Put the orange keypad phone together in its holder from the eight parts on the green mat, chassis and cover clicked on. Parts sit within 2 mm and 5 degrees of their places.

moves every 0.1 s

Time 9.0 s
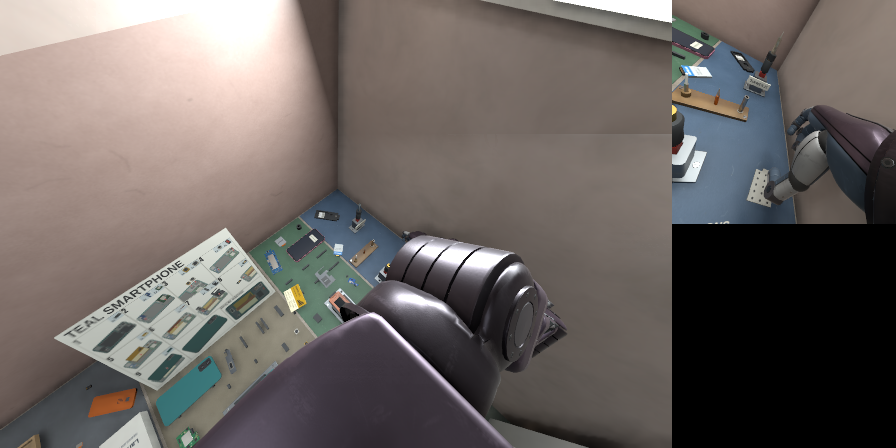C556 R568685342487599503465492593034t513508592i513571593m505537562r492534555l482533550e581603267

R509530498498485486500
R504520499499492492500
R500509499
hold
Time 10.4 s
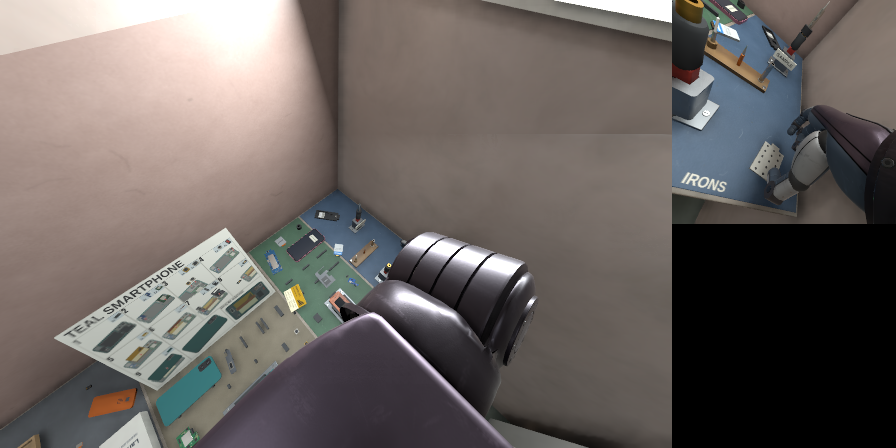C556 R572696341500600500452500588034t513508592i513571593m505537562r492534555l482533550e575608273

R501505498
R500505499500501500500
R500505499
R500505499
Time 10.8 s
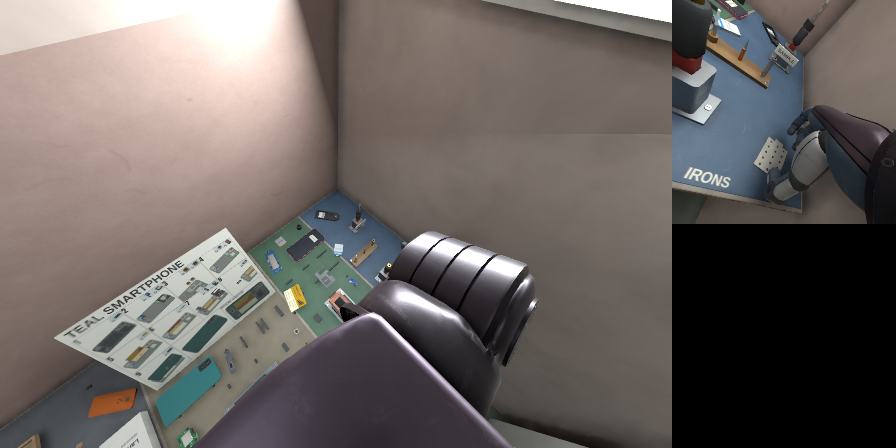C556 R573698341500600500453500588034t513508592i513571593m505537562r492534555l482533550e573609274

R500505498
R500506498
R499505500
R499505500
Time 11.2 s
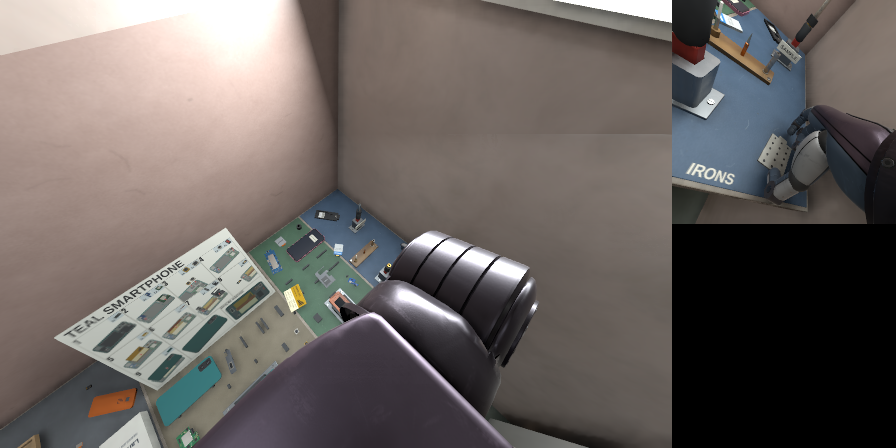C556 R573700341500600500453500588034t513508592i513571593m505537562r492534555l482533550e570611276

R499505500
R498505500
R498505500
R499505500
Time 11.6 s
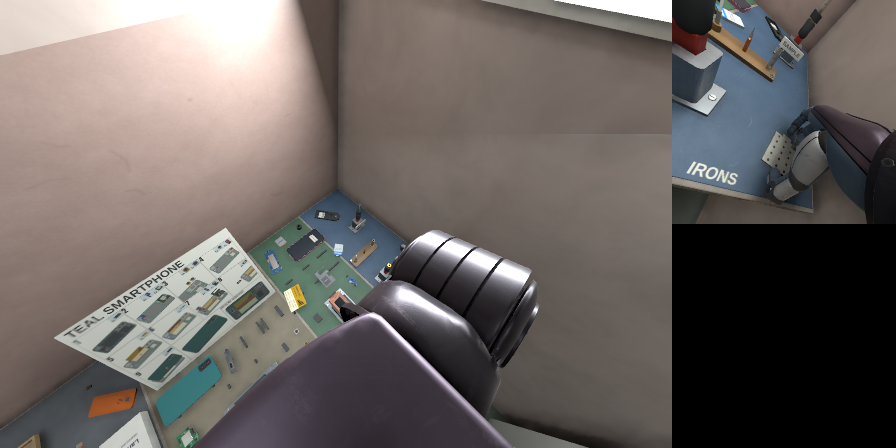C556 R573703341500600500453500588034t513508592i513571593m505537562r492534555l482533550e568612279

R500506499
R499499499t500500501
Rt500499501i499500501
Rt501499501
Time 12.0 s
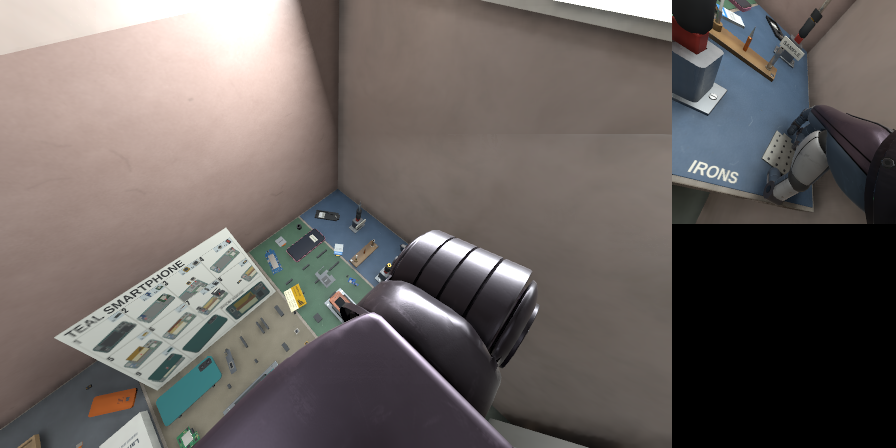C556 R573703341500600500453500588034t514507592i513571593m505537562r492534555l482533550e568612279

Rt500500501
Rt499500501
hold
Rt500506498i501495498
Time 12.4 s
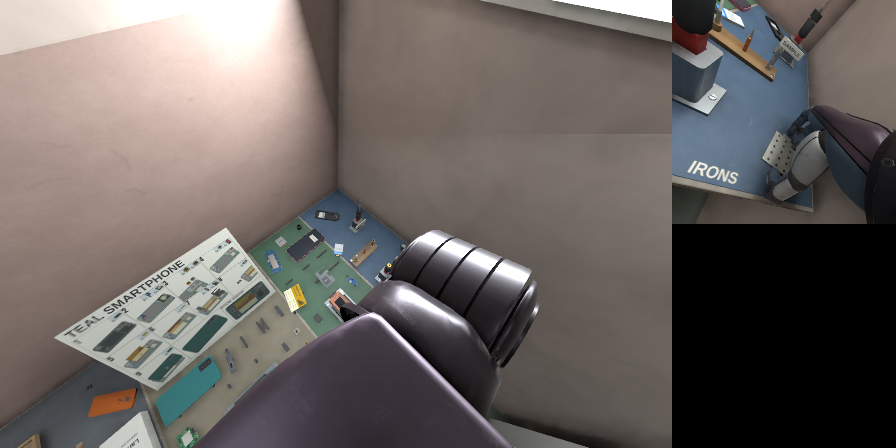C556 R573703341500600500453500588034t513507593i512571593m505537562r492534555l482533550e568612279

hold
hold
Rt500506499i500495500
Rt500502500i500498500
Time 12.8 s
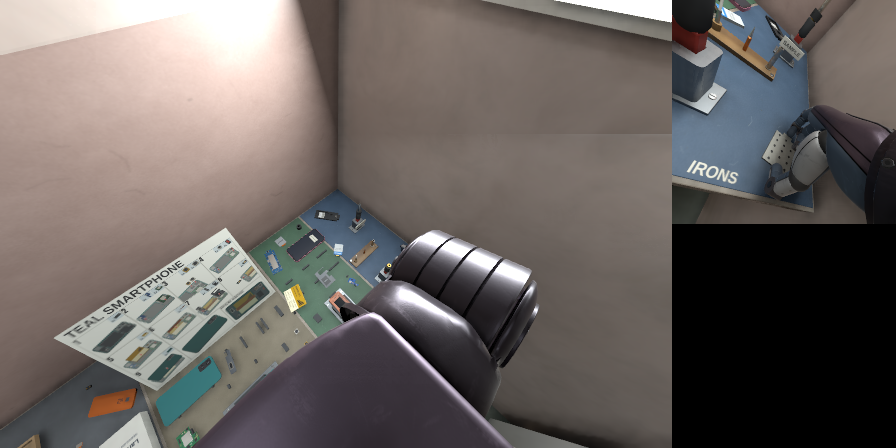C556 R573703341500600500453500588027t513512591i513567592m505537562r492534555l482533550e567612279

Rt500505499i501495499m500500498r500500498l500500498
R499501500m500500497
R499501500r500500497
Rm500500497l501500498
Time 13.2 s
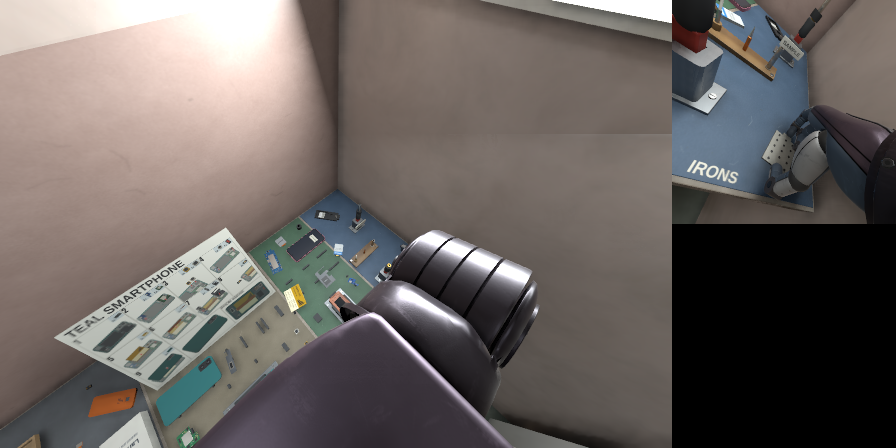C556 R573703341500600500453500588027t514512591i513567591m505537559r492534553l482533548e567612279

Rm500500497r500500498
Rr500500498l500500498
hold
Ri500495499m500500498r500500498l500500498
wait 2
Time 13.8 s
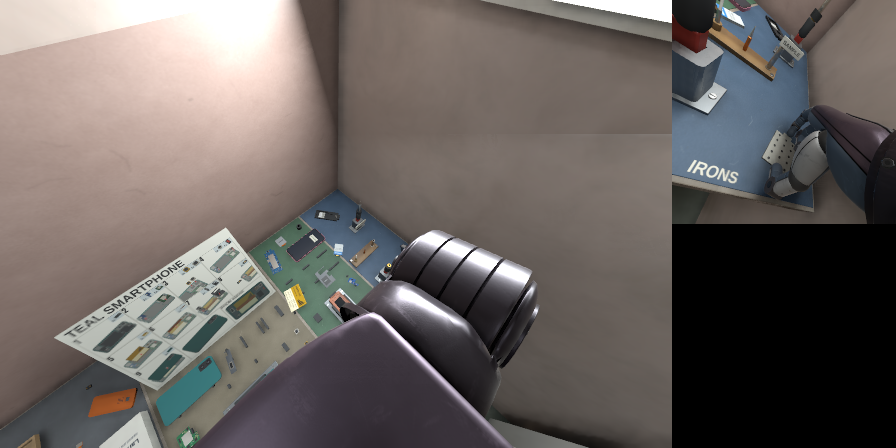C556 R573703341500600500453500588027t514512591i513567591m505537555r492534550l482533545e567612279

R499497500
R499494500m500501499r500501499l500501499
R499491500
R499489499
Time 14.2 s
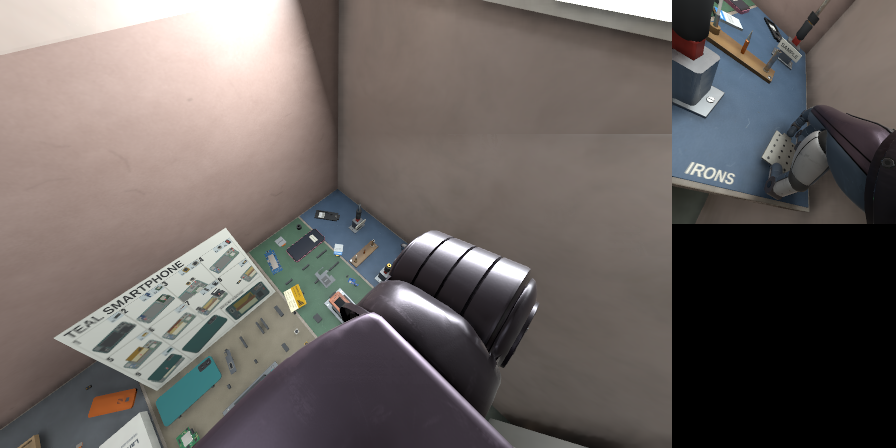C557 R573701341500600500453500588027t514512591i513567591m505538554r492534549l482534544e569611277

R499488499
R498489500r500501499l500501500
R498493500
hold
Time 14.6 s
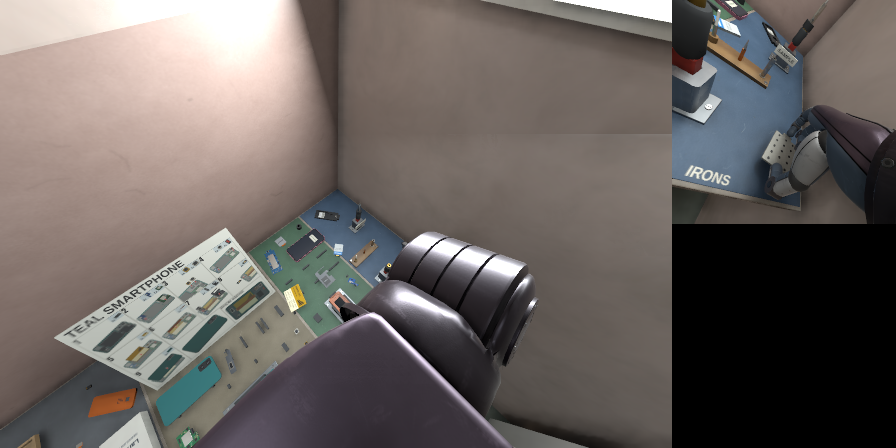C556 R573697341500600500453500588027t514512591i513567591m505538554r492535548l482535544e573609274

hold
hold
R499487500500497500500
R499473500501493499500
R498460499505482496500
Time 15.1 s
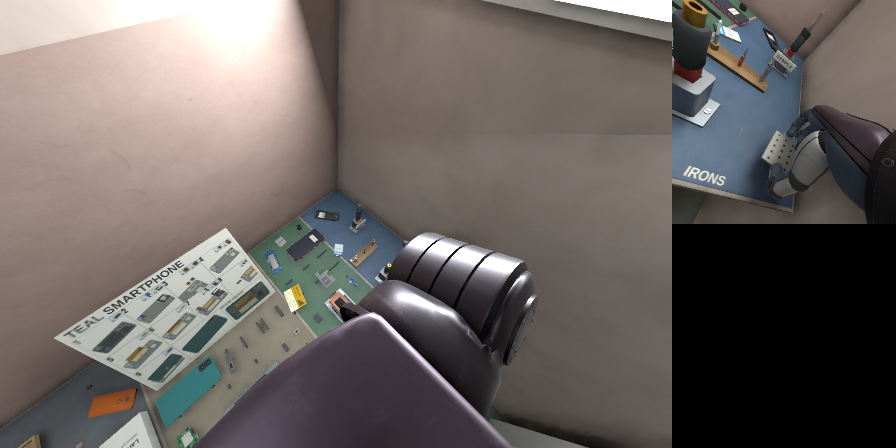C557 R573692341500600501449500586027t514512591i513567591m505538554r492535548l482535544e577606272

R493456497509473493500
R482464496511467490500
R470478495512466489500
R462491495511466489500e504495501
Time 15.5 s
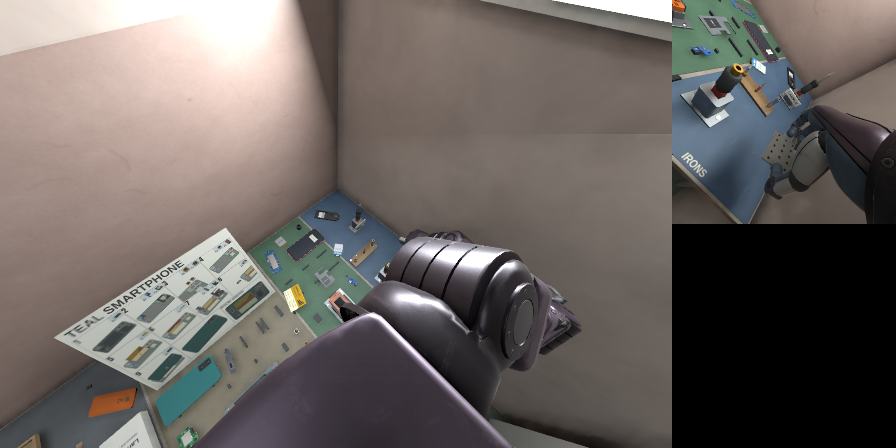C556 R567679340509598517418498557027t514512591i513567591m505538554r492535548l482535544e585599267

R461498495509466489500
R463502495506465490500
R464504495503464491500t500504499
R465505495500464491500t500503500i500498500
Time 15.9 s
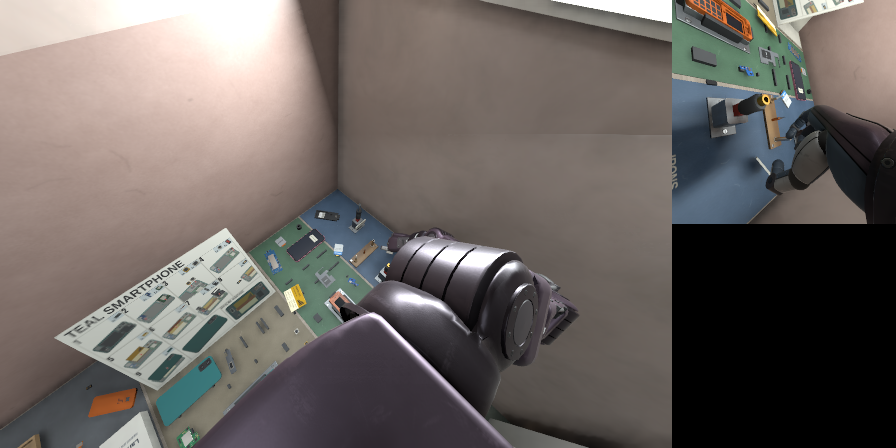C556 R553679338511594532401508512021t513517590i514562590m505538554r492535548l482535544e585598271

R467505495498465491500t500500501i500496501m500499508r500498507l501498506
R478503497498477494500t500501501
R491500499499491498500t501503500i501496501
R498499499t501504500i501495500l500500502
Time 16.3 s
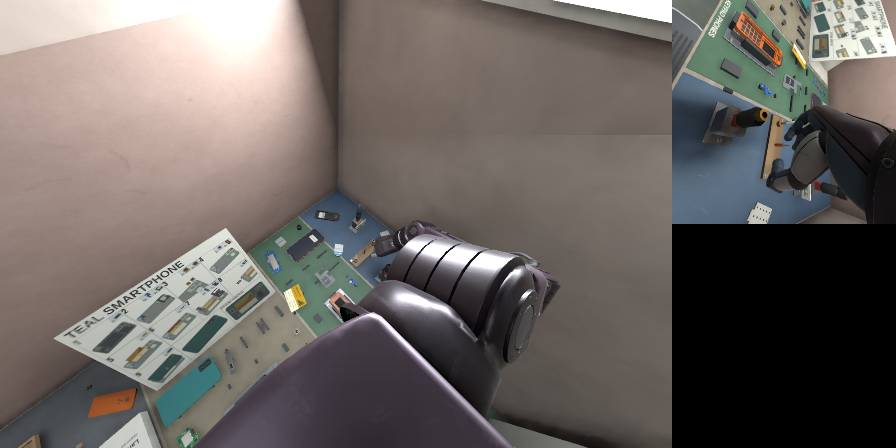C557 R544680337509594533404516479016t514519591i514558592m505537562r492533555l483533549e584598279

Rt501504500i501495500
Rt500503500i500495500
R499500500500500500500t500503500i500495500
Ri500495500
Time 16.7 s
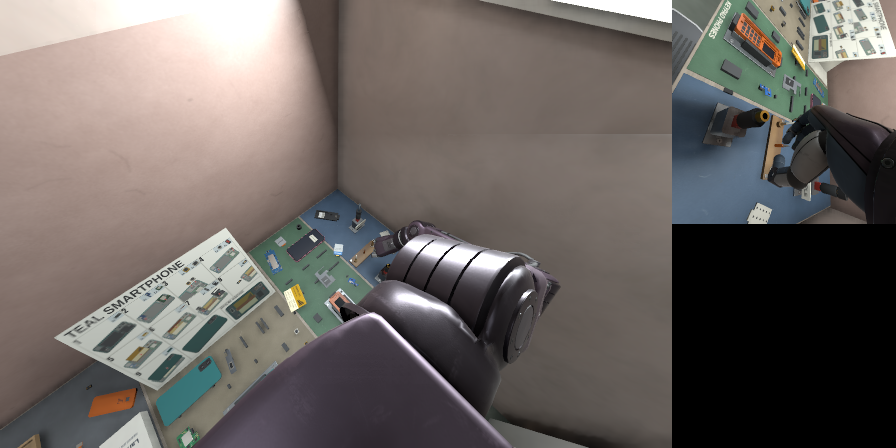C556 R544680337508594533403516479009t514523591i515553592m505537562r492533555l482533550e584598280

Rt500497500i501495500
Rt500499500i500499500
Rt499489500i498518499
Rt498487502i497522502
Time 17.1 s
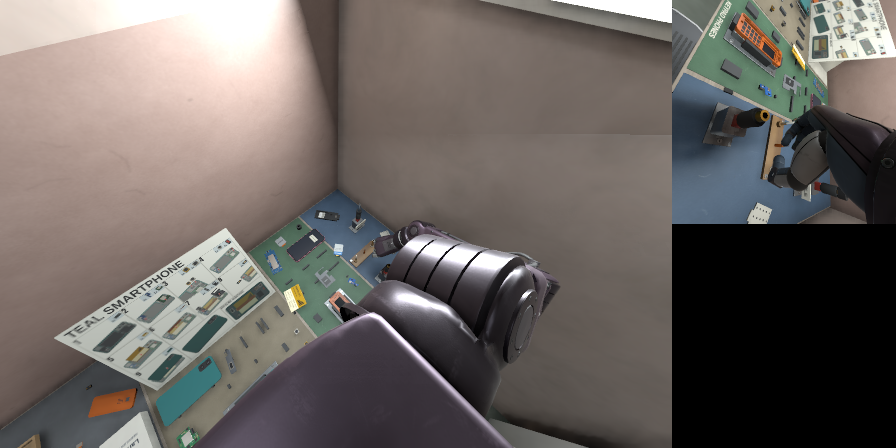C556 R544680337508594533403516479011t514521591i515552592m505537562r492533555l482533550e584598280

Rt499487502
Rt499492501
Ri500503500
hold
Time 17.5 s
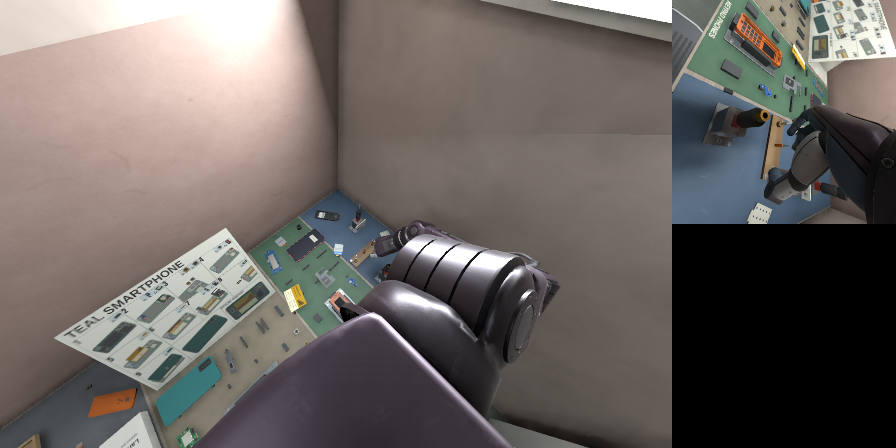C556 R544680337508594533403516479034t513508592i513571593m505537562r492533555l482533550e584598280

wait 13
Rt501500501i500501500
Rt517509504i500510502m500500508r500500502
Rt538528500i503527501m498514532r499502520l500498506
Rt545547488i506539494m497554542r495529543l496510528
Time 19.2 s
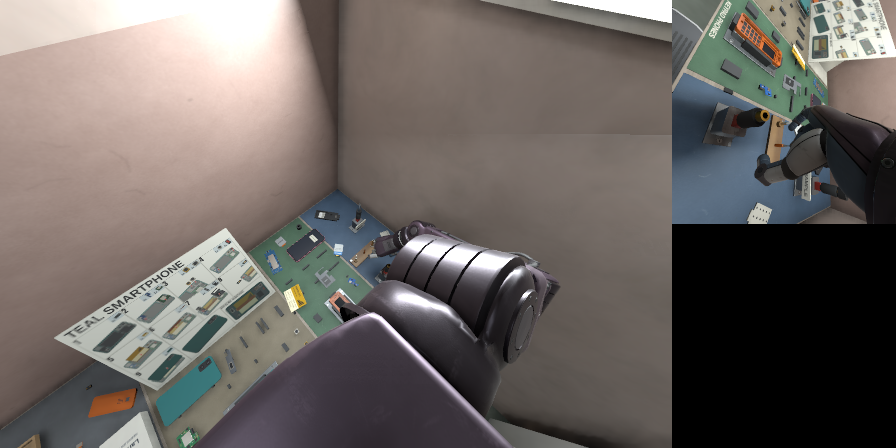C556 R544680337508594533403516479031t538521596i514589596m504540583r492532566l483532553e584598280

Rt530559473i508535489m498583521r494574535l488542536
Rt501558467i507521489m500579492r494583510l481567517
Ri505510492l486560496
Rt492518486i502502498m501511493r500522486l493527491
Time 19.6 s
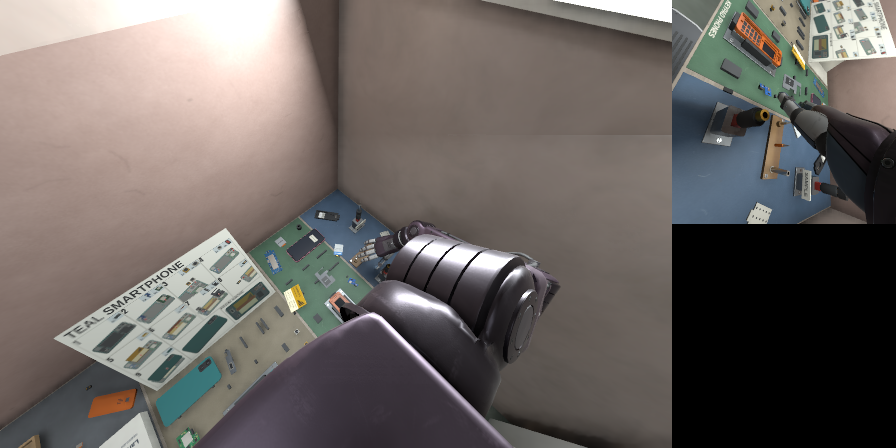C557 R544680337508594533403516479025t554584563i522618584m503626588r485615589l466596578e584598279

Rt494502501i501496504m501490507r500505495l501506495
Rt495492511i502489510m501448518r502473514l502490507
Rt487487516i502479516m501416492r505429505l508459509
Rt479483514i502482512m501423458r506417471l514437486
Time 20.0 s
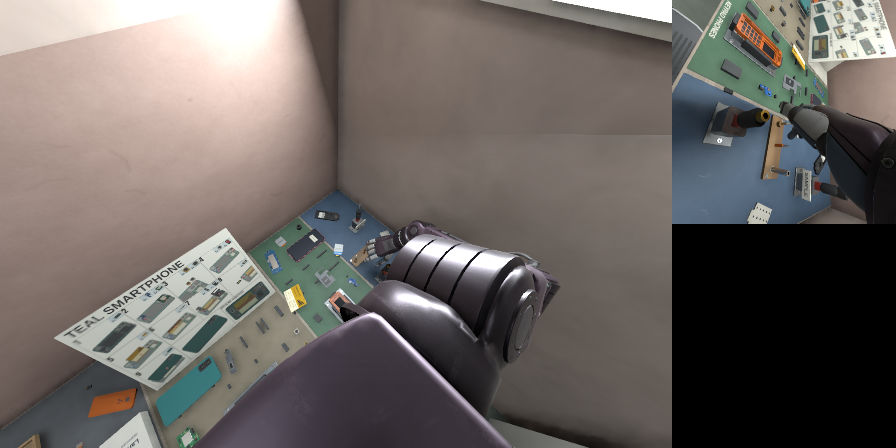C557 R544680337508594533403516479000t544576575i524604596m503557599r489569601l470572588e584598279

Rt480487507r504443449l513446464
Rt488493502i500492504l510475460
Rt495498500l504497477
Rt500498501m500500495
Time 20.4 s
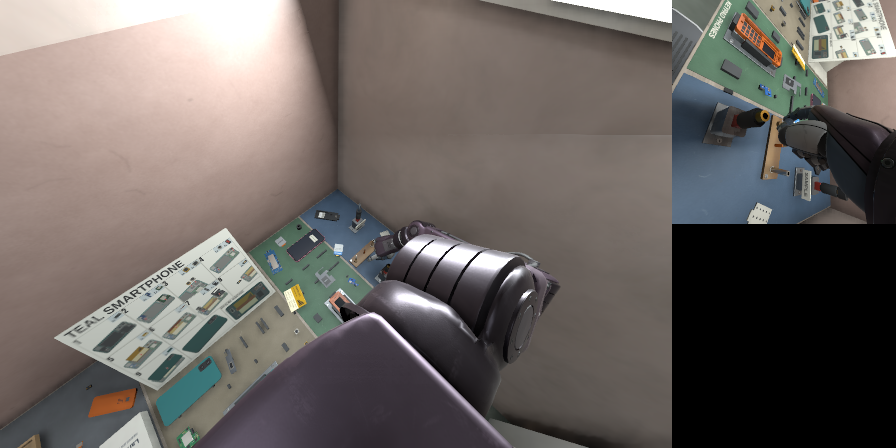C556 R544680337508594533403516479000t527567579i524593602m505532558r491532550l481531547e584598280

R500497501500501500500t500499501m500501496l500500498
R502489503499503501500t500499500m500501496r500500499
R507484509497509504500t500499500
R516492518492519507500
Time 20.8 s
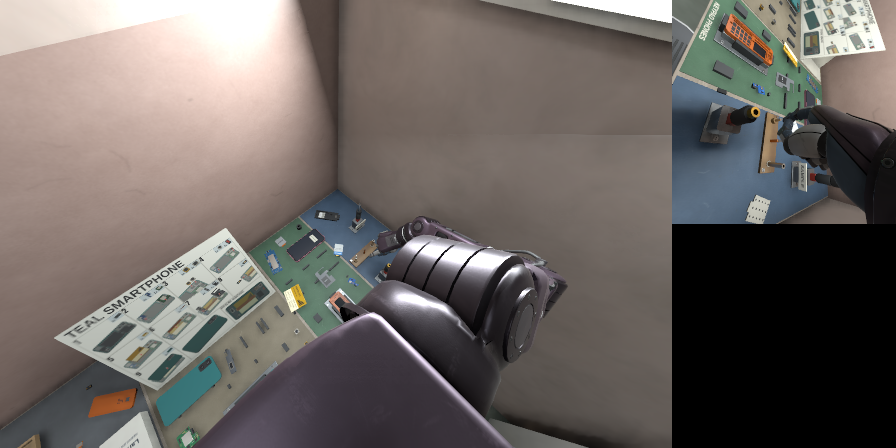C556 R547676339508595530402512487000t528566579i524592602m505534554r492531549l481531546e585596280

R524504526490529510500
R526510528494535509500
R525512527501537507500
R523512524508536504500
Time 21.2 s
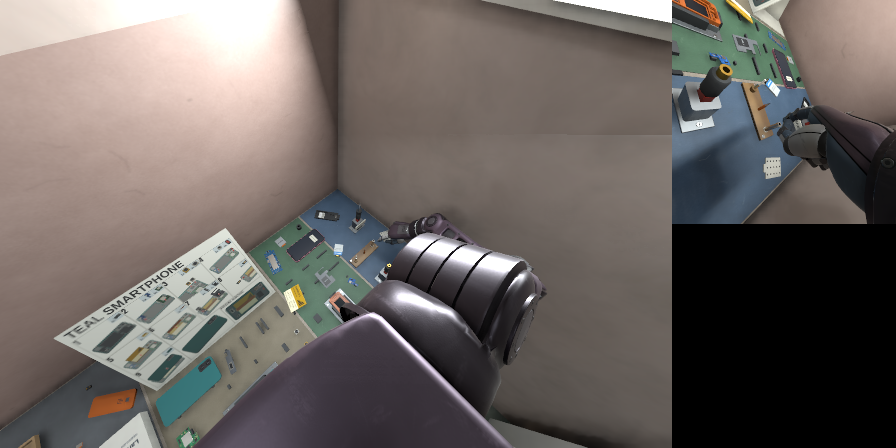C557 R557680350507598521406499534000t528565579i524592602m505533554r492531549l481531546e581601280

R521513521514533500500
R517512517522527493500
R513512514526522487500
R509513511522516487500
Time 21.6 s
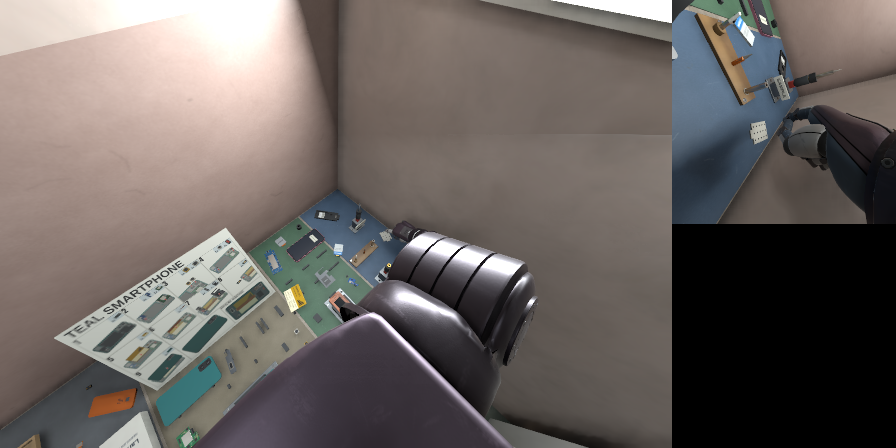C556 R565685358526587542423493564000t528565579i524592602m505533554r492531549l481531546e574609273

R506513507515511490500
R502509503507505494500
hold
R499499500501500499500
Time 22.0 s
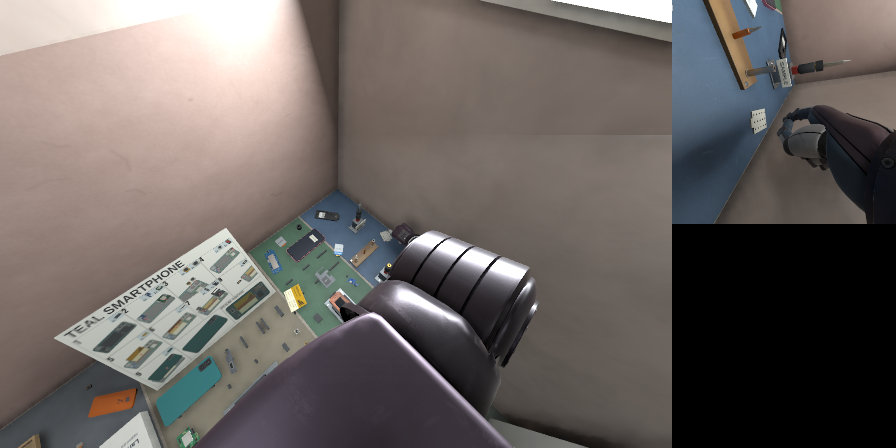C557 R567688359535581547427492568000t528565579i524592602m505533554r492531549l481531546e566614270

hold
R498499500
hold
hold
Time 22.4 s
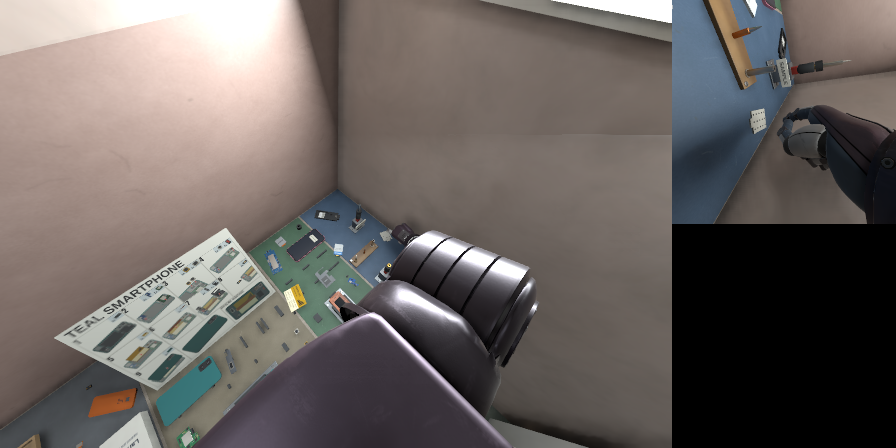C556 R566688359535580548427491568000t528565579i524592602m505533554r492531549l481531546e566615270

hold
R499509500
R499518500
R498521500
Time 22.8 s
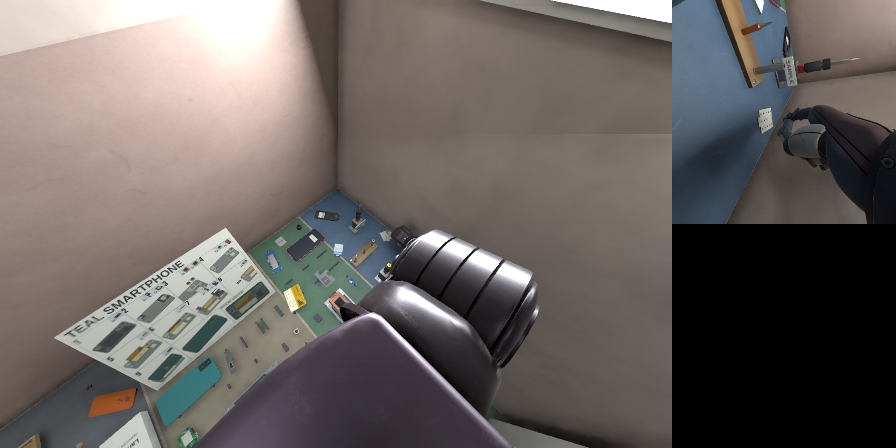C556 R566693360535581548427491568000t528565579i524592602m505533554r492531549l481531546e560617272

R498517500
R498513500
R499509500
R499506499
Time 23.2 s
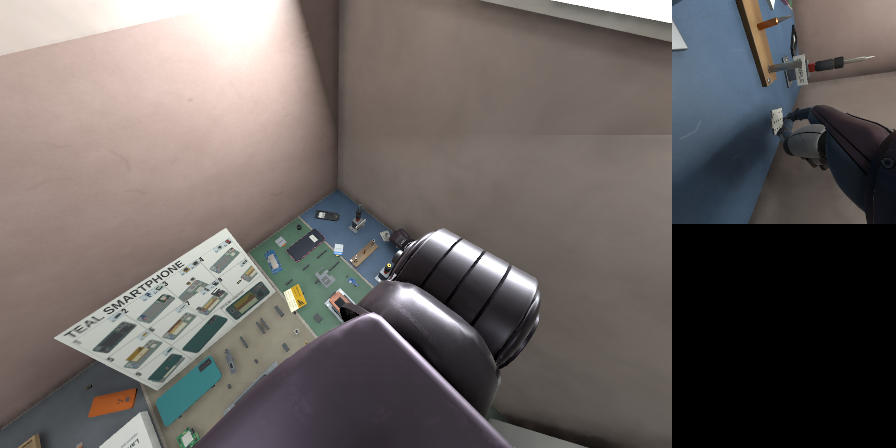C557 R566698359535581548427491568000t528565579i524592602m505533554r492531549l481531546e553619277

R499504499
hold
hold
hold
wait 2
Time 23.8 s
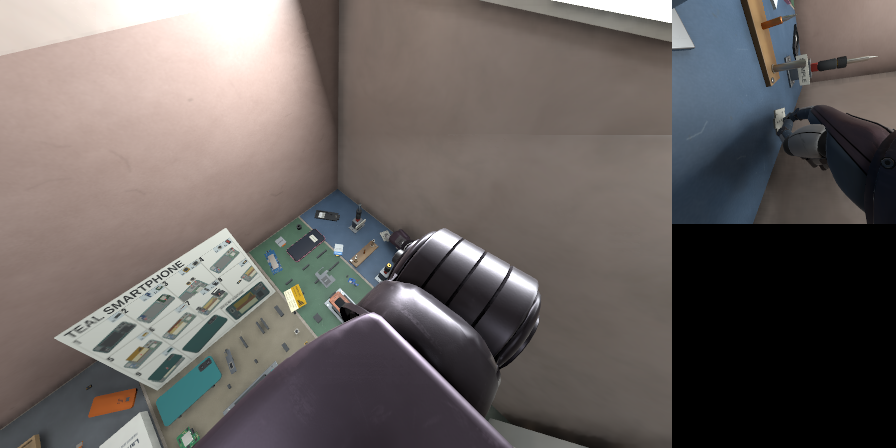C556 R566699359535581548427491568000t528565579i524592602m505533554r492531549l481531546e552619278

R500498500
hold
R500499499
hold
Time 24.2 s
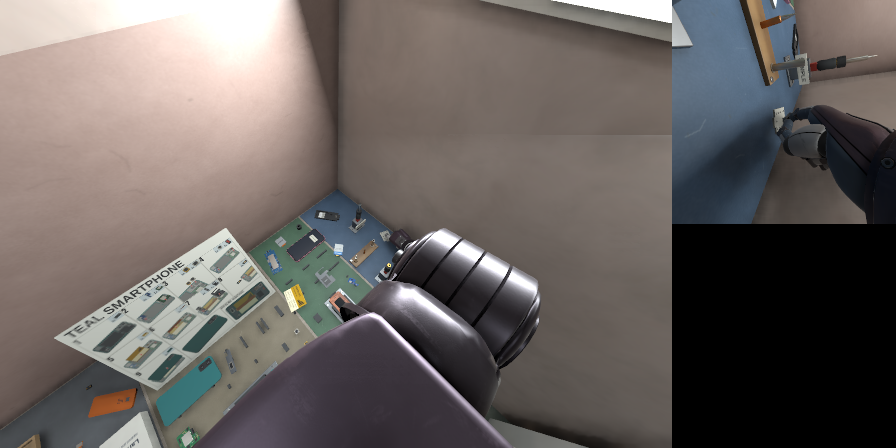C556 R566699359535580548427491568000t528565579i524592602m505533554r492531549l481531546e553619278

hold
hold
R499500500
R499502500
R499503500
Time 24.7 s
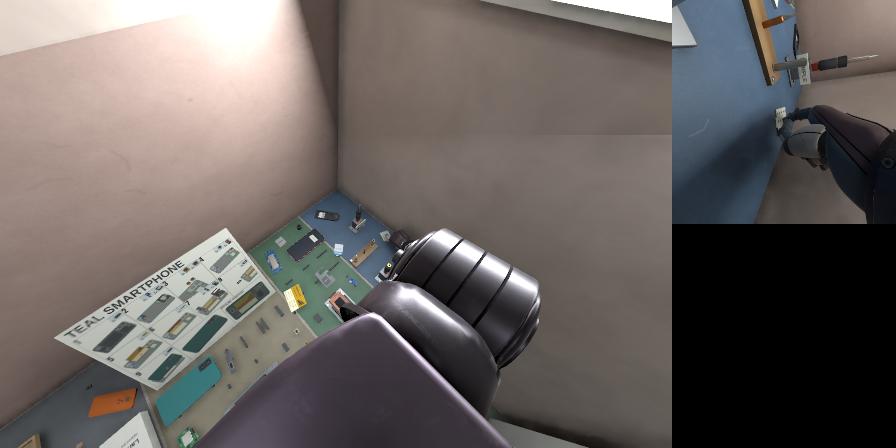C556 R566699359535581548427491568000t528565579i524592602m505533554r492531549l481531546e552619279

R499504500
R499503500
R499499499
hold
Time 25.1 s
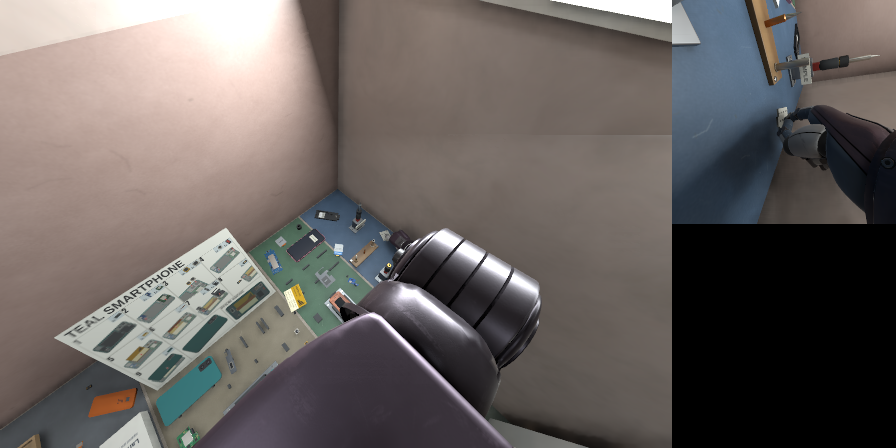C556 R566700359535581548427491568000t528565579i524593602m505533554r492531549l481531546e551619280

Ri502499500
Ri501499500
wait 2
Ri501499500
hold
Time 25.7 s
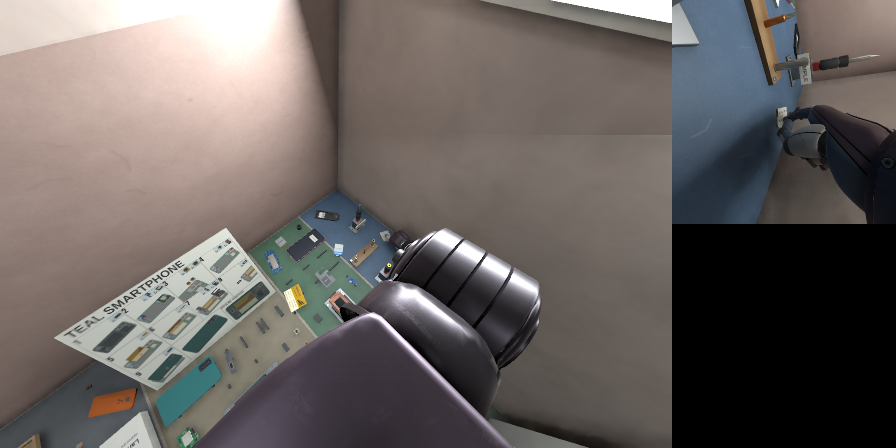C556 R566700359535580548427491568000t528565579i524593601m505533554r492531549l481531546e552619280

R498499499i501498501
R496500498
R495500496500500499500
R495500494
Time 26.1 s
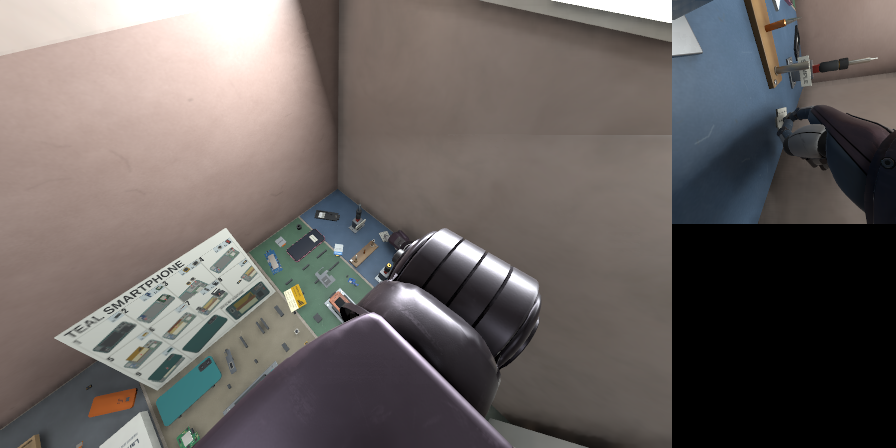C556 R565700359535580548427491568000t528565579i524592602m505533554r492531549l481531546e551620278

R494500493
R494500492
R494500491
R494500492
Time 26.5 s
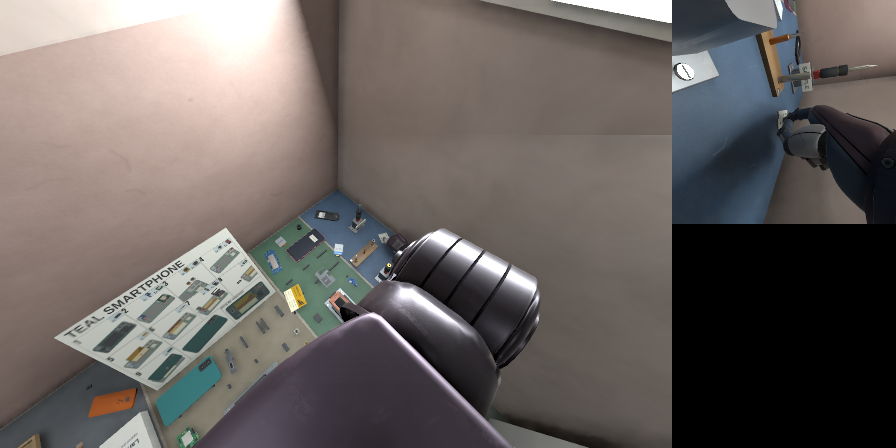C556 R563700356536580548427491568000t528565579i524592602m505533554r492531549l481531546e551621274

R494500493
R496500496
hold
hold
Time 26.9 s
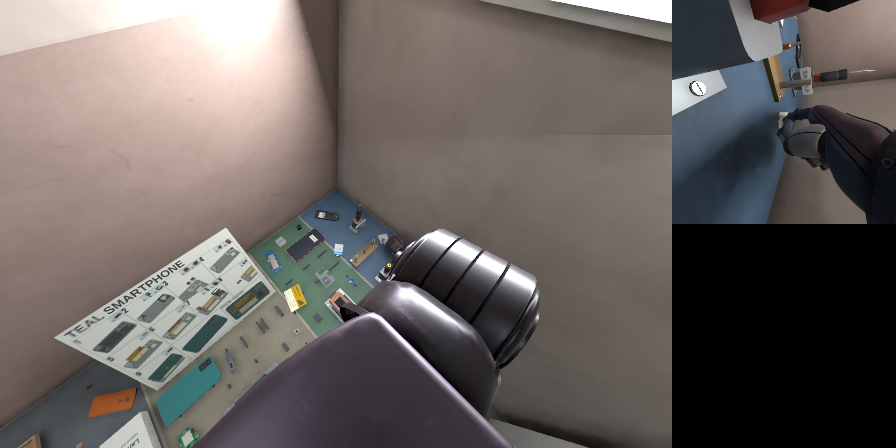C556 R562700354536580548427491568000t528565579i524592602m505533554r492531549l481531546e551621271

R499496500i501499500
R499491500
R500484500
R499480499i499501500
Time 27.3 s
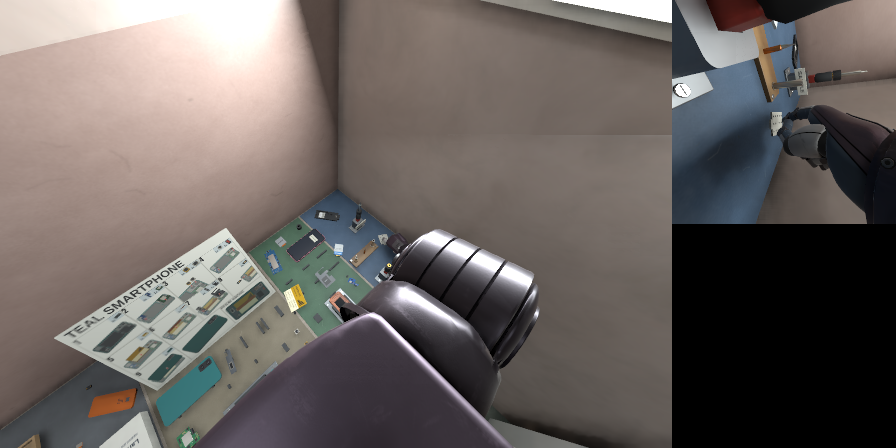C557 R563696354536580548427492568000t528565579i525591602m505533554r492531549l481531546e555620268

R498477499e531487490
R498478500e523489491
R498485501e511495494
Re503499498
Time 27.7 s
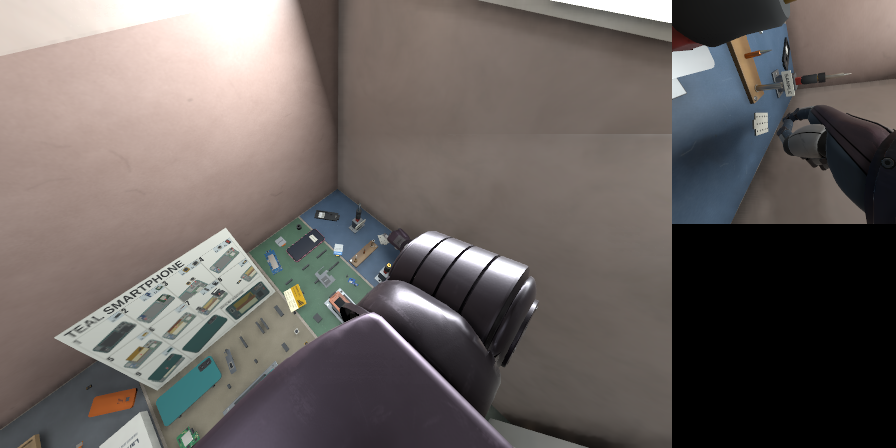C556 R562689354536580548427492568000t528565579i524592602m505533554r492531549l481531546e563616264

hold
hold
R499499499
hold
hold
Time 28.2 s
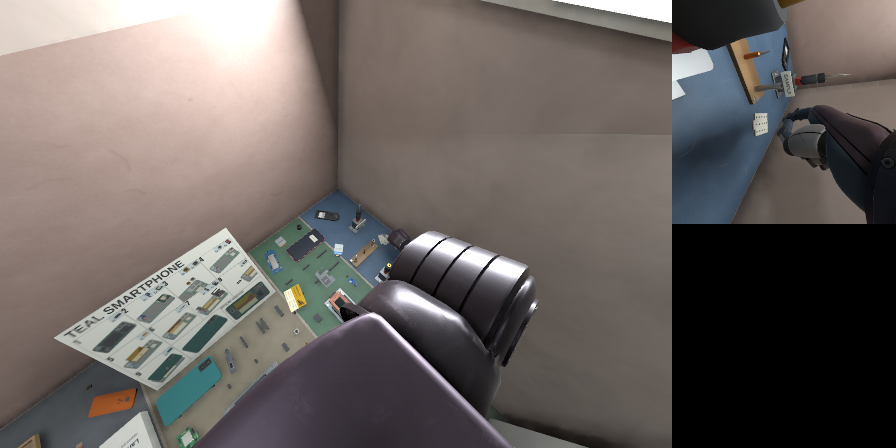C556 R562689354536580548427492568000t528565579i524592602m505533554r492531549l481531546e564616264

hold
hold
hold
R498500500
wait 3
R498490500
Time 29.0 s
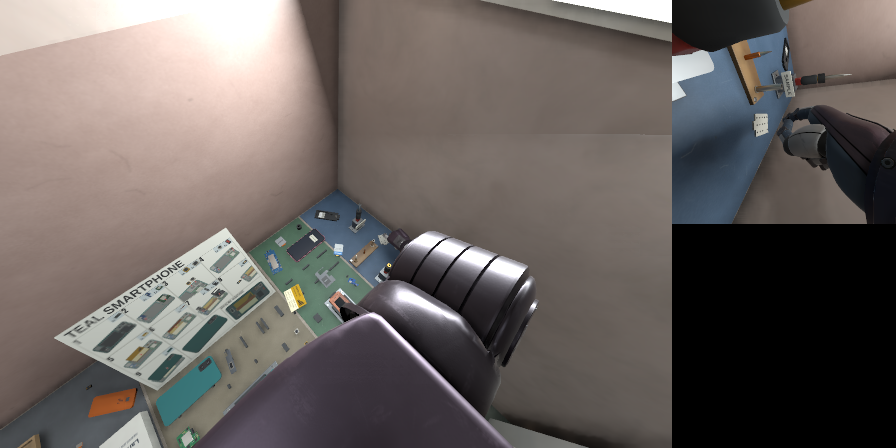C556 R562689354536580548427492568000t528565579i524592602m505533554r492531549l481531546e564616264

R497481498
R493475486
R489475474
R487477467
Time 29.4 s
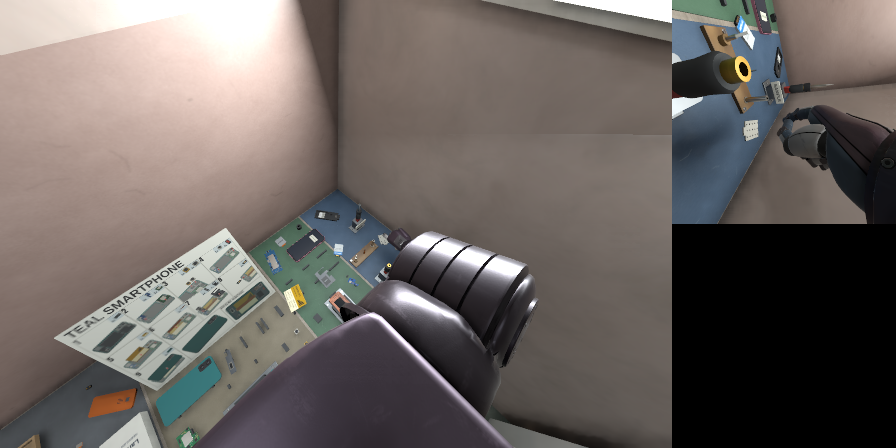C556 R559679347536580548427492568000t528565579i524592602m505533554r492531549l481531546e559618253

R487481468
R489486475
R492490483e499495482
R495495491e503496491
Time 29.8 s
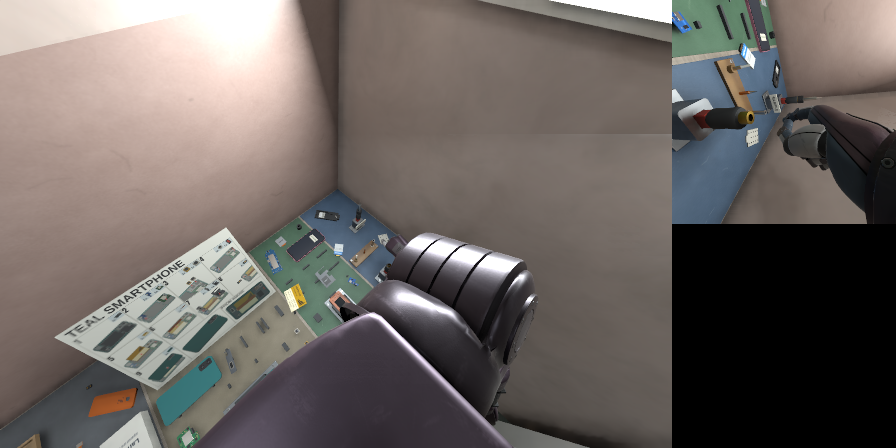C556 R556674338536580548427492568000t528565579i524592602m505533554r492531549l481531546e555617241

Re503498497
R499500500
hold
hold
Rt500499502
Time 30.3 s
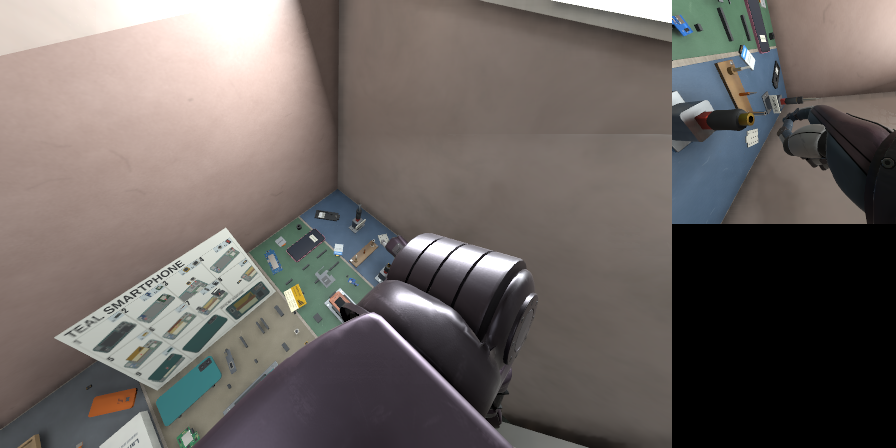C556 R556674338536580548427492568000t528565579i524592602m505533554r492531549l481531546e556617240

Rt499487513i497500501m500501502
Rt494460526i493498501m500501504r500500501
Rt488437524i491497502m500502507r500501504l501500501
Rt488439512i492497501l501501503
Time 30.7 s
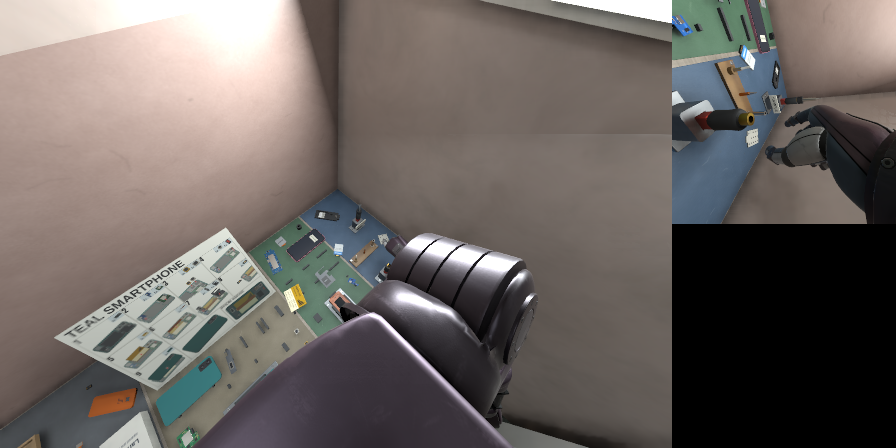C556 R556674338536580548427492568029t521521607i516590603m505535559r492532551l482531547e556617240

Rt489457500m500501504
Rt494478495m500501503
Rt497491497i499499500m500501502r500500501
Rl500500501
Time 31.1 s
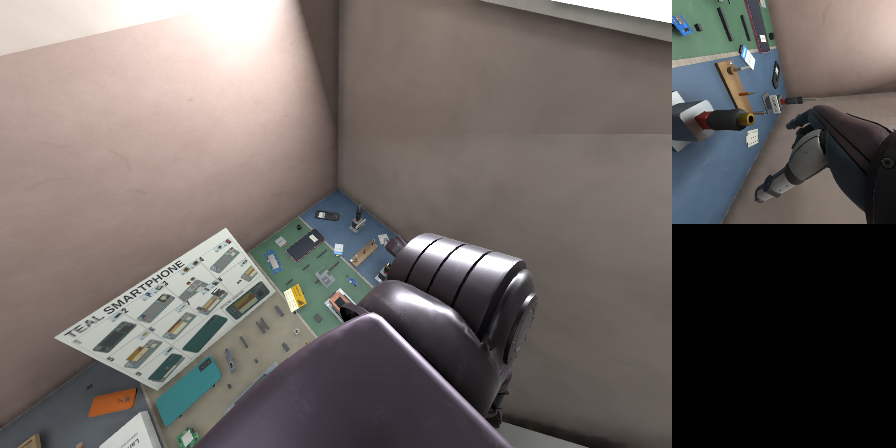C556 R556674338536580548427492568059t513490603i513589604m505536562r492532553l482532549e556617240

R498502504495501504500t500508500i499492501r500501502
R498507511488504511500t500513496i499485493
R498511518481506518500t500516489i500484489e518500538
R498512521478507524500t500511495i500493498m500500499l501501500e533492548
